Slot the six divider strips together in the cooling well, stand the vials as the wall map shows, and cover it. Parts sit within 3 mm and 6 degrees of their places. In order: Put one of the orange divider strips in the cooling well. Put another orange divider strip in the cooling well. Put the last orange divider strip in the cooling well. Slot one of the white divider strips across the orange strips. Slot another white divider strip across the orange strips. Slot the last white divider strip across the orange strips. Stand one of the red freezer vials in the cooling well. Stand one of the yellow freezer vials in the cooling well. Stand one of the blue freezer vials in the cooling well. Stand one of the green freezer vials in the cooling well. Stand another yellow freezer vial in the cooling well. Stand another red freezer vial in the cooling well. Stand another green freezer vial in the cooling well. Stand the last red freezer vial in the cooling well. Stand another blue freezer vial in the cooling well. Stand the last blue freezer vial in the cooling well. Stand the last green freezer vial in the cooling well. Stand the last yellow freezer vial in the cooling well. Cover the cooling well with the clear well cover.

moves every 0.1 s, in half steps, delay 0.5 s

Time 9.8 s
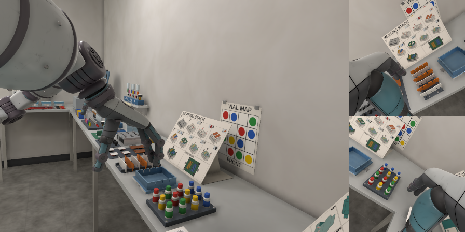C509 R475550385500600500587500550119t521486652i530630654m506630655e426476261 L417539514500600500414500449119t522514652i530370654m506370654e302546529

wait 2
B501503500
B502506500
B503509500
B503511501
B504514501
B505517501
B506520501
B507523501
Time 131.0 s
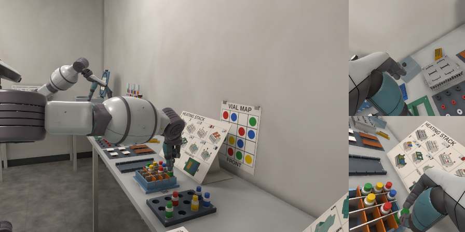C509 R504590479500600509532491594004t521540653i524573655m509556578e414523376 L377539647500600500416500445119t522514652i530370654m506370654e261547656

Rt500499500i500501500
Ri500501500
Rt500497500i500503500
Rt500495500i499508500m500498503
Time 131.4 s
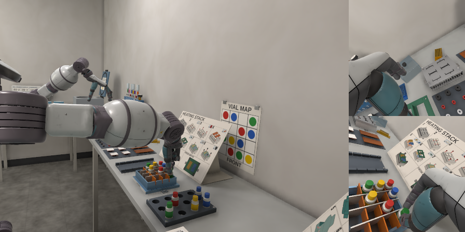C509 R503592479500600509532491594005t522539653i524573655m509556578e414524376 L377539647500600500416500445119t522514652i530370654m506370654e261547656

Ri499506500m500500505
Rt500498500m500500507
R500498500t500501500m500500507
R501486497
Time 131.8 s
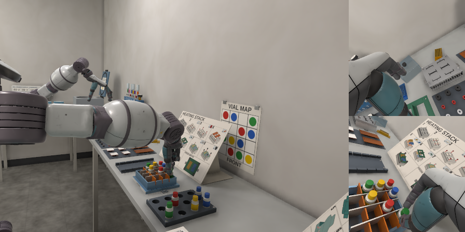C509 R503592479500600509532491594007t521538653i524575655m509556578e414524376 L377539647500600500416500445119t522514652i530370654m506370654e261547656

R502472493
R503458476m499500503
R505454455
R507466422503500501500m500500503
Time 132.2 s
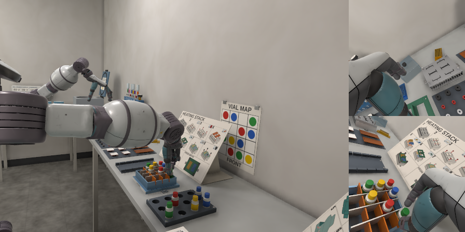C509 R503592479500600509532491594015t521534653i523582655m509556584e414524376 L377539647500600500416500445119t522514652i530370654m506370654e261547656

R509482401m500500503
R511502388503500501500
R512510390502498499500
R511520394
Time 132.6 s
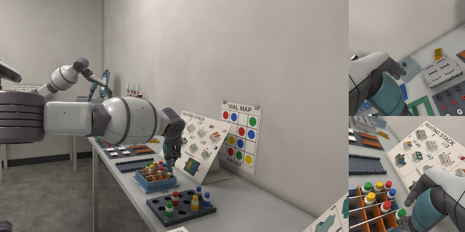C509 R504587477500600509532491594013t521535653i523582655m509555588e413523375 L377539647500600500416500445119t522514652i530370654m506370654e261547656

R510522405500500500500
R509522422
R506518439500500500500
R505512461
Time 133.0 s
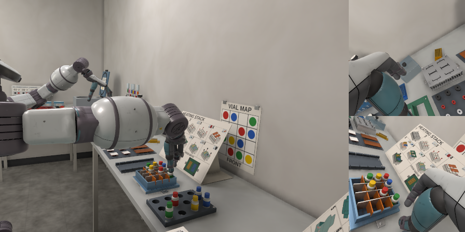C509 R506583456500599511532489594013t521535653i523582655m508555592e406532364 L377539646500600500416500445119t522514652i530370654m506370654e261547656

R503508476
hold
hold
R500500500
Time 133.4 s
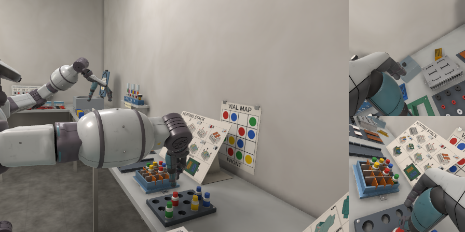C509 R508587438500599512531488594013t521535653i523582655m508555592e402538359 L377539647500600500416500445119t522514652i530370654m506370654e261547656

hold
hold
hold
R500516500
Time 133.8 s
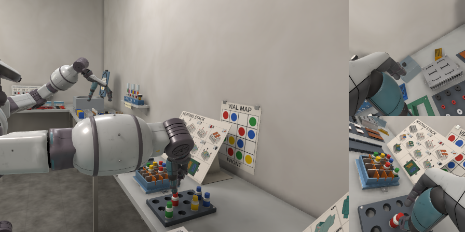C509 R508589434500599512531488594013t521535653i523582655m508555592e401539358 L377539647500600500416500445119t522514652i530370654m506370654e261547656

R500532500
R500538500
R500528500
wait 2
R498500501
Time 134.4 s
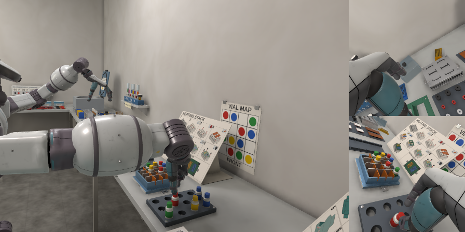C509 R508592434500599512531488594013t521535653i523582655m508555592e401540358 L377539647500600500416500445119t522514652i530370654m506370654e261547656

Rt500503500i500495500
Rt500504500i500494500
Rt500504500i501494500
Rt500504500i501493500
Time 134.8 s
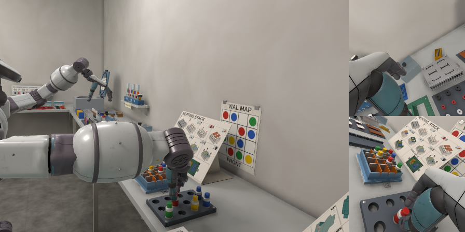C509 R508595434500599512531488594013t521535653i523582655m508555592e401540358 L377539647500600500416500445119t522514652i530370654m506370654e261547656

Rt500503500i501494500
Rt500499500i500498499
Rt501504499i501495498m500499499
Rt501510497i501491496m500500496
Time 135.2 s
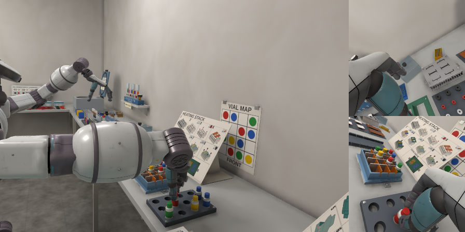C509 R508596434500599512531488594007t521538653i524576655m508555592e401541358 L377539647500600500416500445119t522514652i530370654m506370654e261547656

Rt501513496i501489496
Rt501512497m500500496
R500492500i502489497m500500496
R500478500m500500496
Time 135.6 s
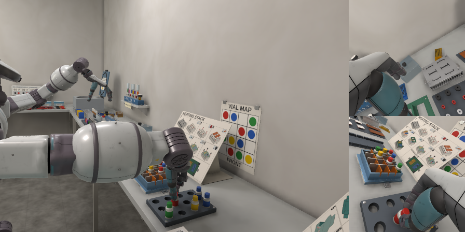C509 R508595434500599512531488594005t521538653i524573655m508555592e401541358 L377539647500600500416500445119t522514652i530370654m506370654e261547656

R501458502m500500496
R497440505
R488422516m500500496
R477410532
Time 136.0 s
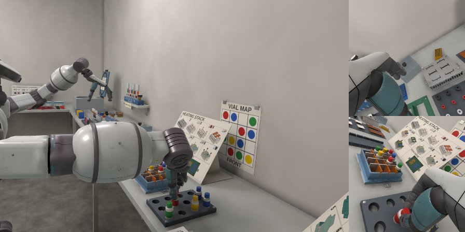C509 R508595434500599512531488594003t521540653i524573655m508555587e401540358 L377539647500600500416500445119t522514652i530370654m506370654e261547656

R462414554m500500496
R451432572
R443458585
R439478592
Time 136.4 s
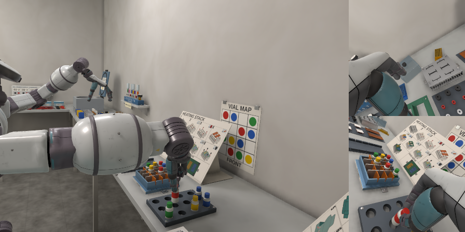C509 R507584435500599512531488594003t521540653i524572655m508555583e401538358 L377539647500600500416500445119t522514652i530370654m506370654e261547656

R437494595
R435506594
R438514590
R443518585
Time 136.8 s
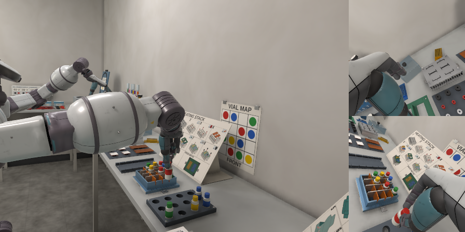C509 R500571446501599512531488594003t521540653i524572655m509555579e400536358 L377539647500600500416500445119t522514652i530370654m506370654e261547656

R449520572
R460520559e506500505
R471516542e506500505
R483512526
